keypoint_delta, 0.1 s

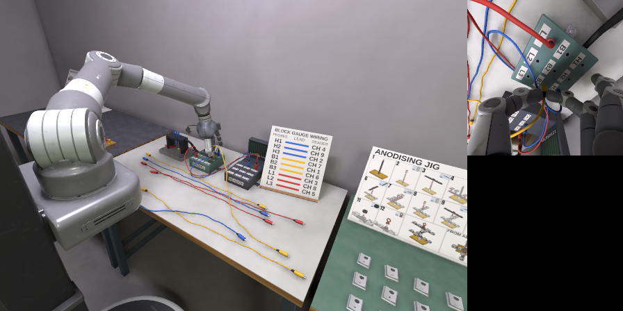R -80 581 1068, 20 98 4, 6 -5 100, 5, tips 0 -16 159, 30 95 176, 0 12 161, -30 95 176. Camera 667, 2 49 87, 100 -4 0

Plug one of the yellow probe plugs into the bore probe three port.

R517497499469504506468505497t500514491i500499500m500478486r500500500
